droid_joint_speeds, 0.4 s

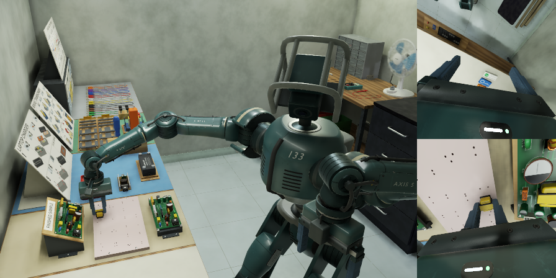R joints 93 47 -114 49 -73 75 -74, 565 -463 30, -1 1 -100, 96 -29 -1, 28. L joints -4 121 25 108 125 -97 28, 351 365 316, 0 0 -100, 0 100 0, 110. Torso joints 352. Base. Camera 869 710 865, -51 -75 -43, -83 56 0

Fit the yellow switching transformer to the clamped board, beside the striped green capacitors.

[-0.01, -0.02, 0.01, -0.04, 0.01, 0.01, -0.02, 1.00, -0.02, 0.02, 0.01, -0.01, 0.01, 0.01, 0.00, 0.00, 0.000, 0.000, 0.000, 0.000]
